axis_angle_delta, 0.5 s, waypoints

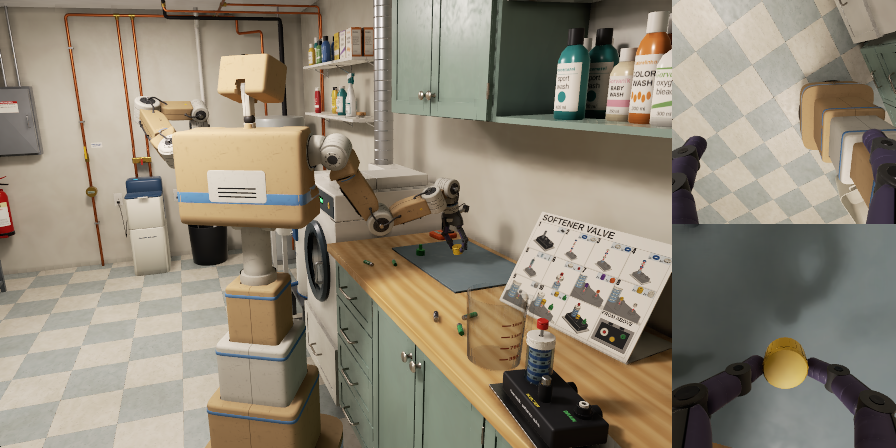R 273 -667 75, 18 -17 -97, -71 -70 0, 30, tips 0 -23 145, 0 24 146. L 365 368 275, 0 0 -100, 0 -100 0, 126, tips 0 75 146, 0 -74 147. Base. Camera -1532 -646 642, 94 22 -26, 22 -97 -2

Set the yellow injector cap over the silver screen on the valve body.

right position: -3.9 5.4 2.6; rotation: -0.46 -0.62 0.64 28.2; gripper: 1.6; thumb: 0.0 0.8 -0.3; index: 0.0 -1.2 -0.4
left position: 0.0 0.1 0.0; rotation: -0.29 -0.96 0.01 0.1
base: 0.0 0.0 0.0
